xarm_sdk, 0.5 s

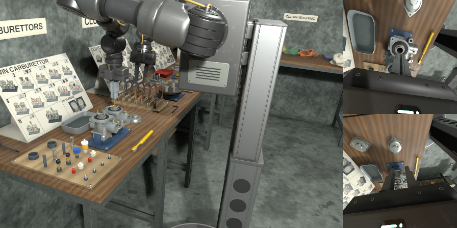R 380 -204 1050, 0 34 -94, -100 0 0, 28. L 430 -28 1025, 0 0 -100, -99 14 0, 3. Base. Camera -20 986 1428, 18 -90 -40, -97 -23 6
right.set_servo_cartesian([379.6, -203.8, 1049.5, -179.8, 19.8, -90.0])
right.set_gripper_position(214)
left.set_servo_cartesian([429.6, -27.7, 1024.5, 180.0, 0.1, -98.1])
left.set_gripper_position(20)
base.move(0.0, 0.0, 0.0)

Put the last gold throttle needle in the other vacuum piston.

right.set_servo_cartesian([379.6, -204.4, 1049.3, -179.8, 19.9, -90.0])
left.set_servo_cartesian([429.3, -28.1, 987.9, 180.1, 0.0, -98.0])
left.set_gripper_position(0)
